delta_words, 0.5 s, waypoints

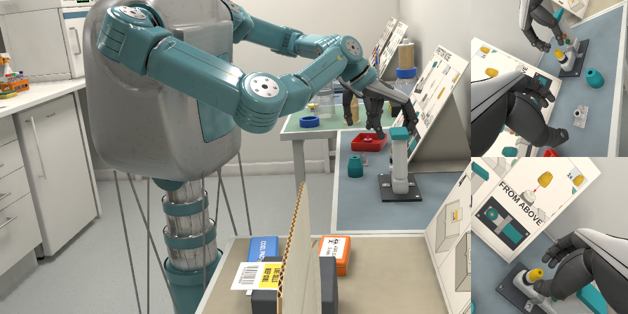R 334 329 1156, 1 100 0, 99 0 -15, 32, tips 15 23 124, 24 70 125, 7 71 125. L 302 342 1342, 0 100 0, -62 0 78, 52, tips 15 -13 124, 24 -80 125, 6 -81 125. Base. Camera 450, -3 29 96, 99 11 0

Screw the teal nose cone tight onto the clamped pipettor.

R left 83 up 30 near 23 tipaway 0 open 1t500499500i500501500m500501500 L left 6 down 9 near 56 ccw 15 open 1t500500500i500500500m500500500 B500500500
